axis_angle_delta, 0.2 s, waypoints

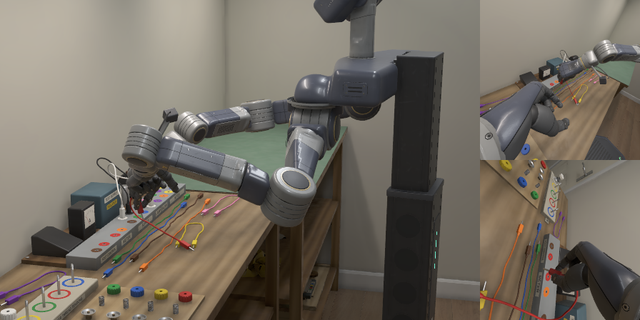R 538 250 128, 42 -10 -90, 26 97 1, 0, tips 18 35 125, 16 56 126, 7 45 62, -10 43 55, -22 42 51. L 357 420 241, -24 -67 -70, -94 34 0, 13, tips 15 -27 125, 15 -67 125, 6 -43 74, -10 -40 66, -21 -39 59. Base. Camera -427 1780 681, 40 -89 -24, -91 -41 0

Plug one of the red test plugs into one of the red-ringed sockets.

right position: 3.7 0.2 -0.6; rotation: -0.13 -0.72 0.68 12.8; gripper: 0.0; thumb: 0.2 2.9 -1.4; index: 0.6 -3.0 -1.5; ring: 0.0 0.0 0.0; little: 0.0 0.0 0.0
left gripper: 1.3; thumb: 0.1 0.0 0.0; index: 0.0 0.0 0.0; middle: 0.0 0.0 -0.1; ring: 0.0 0.0 -0.1; little: 0.0 0.0 0.0
base: 0.0 0.0 0.0
